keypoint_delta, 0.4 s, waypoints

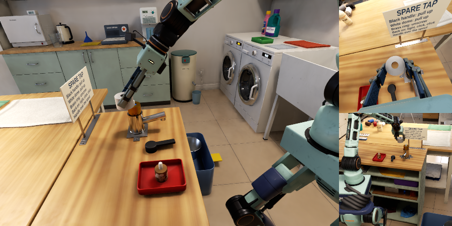R -157 246 539, -62 78 -8, -14 0 99, 57. Base. Camera 1206, -2 50 86, 100 4 0

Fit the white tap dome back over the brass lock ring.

R515512551492500520504499503 B500500500
